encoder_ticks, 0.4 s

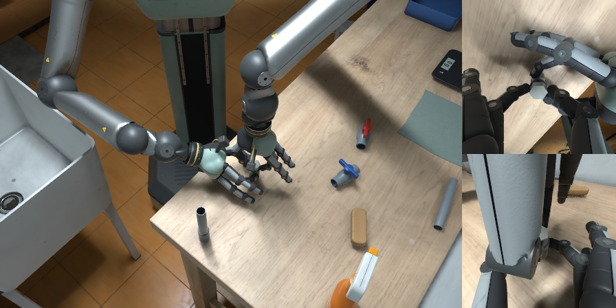R joints 37 24 -56 95 -42 -2 127, 506 139 51, 11 91 -39, 99 -10 4, 21, tips 0 -20 144, 23 78 145, 0 19 146, -23 78 145. L joints 112 26 -125 106 -61 12 -123, 508 142 78, 0 0 -100, -35 -94 0, 25, tips 0 22 145, 23 -92 138, 0 -21 146, -23 -91 139. Torso joints 777. Camera 1068 32 940, -57 5 -82, 9 100 0
2469,2326,1412,3127,1565,2028,3493,21,0,-20,144,23,78,145,0,19,146,-23,78,145,3324,2342,624,3258,1357,2187,646,25,0,22,145,23,-92,138,0,-21,146,-23,-91,139,777

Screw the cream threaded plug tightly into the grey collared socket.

2469,2326,1412,3127,1566,2028,3493,6,0,7,132,23,78,145,0,-22,121,-23,78,145,3271,2369,700,3247,1288,2159,1147,35,0,26,145,23,-99,133,0,-26,146,-23,-97,134,777
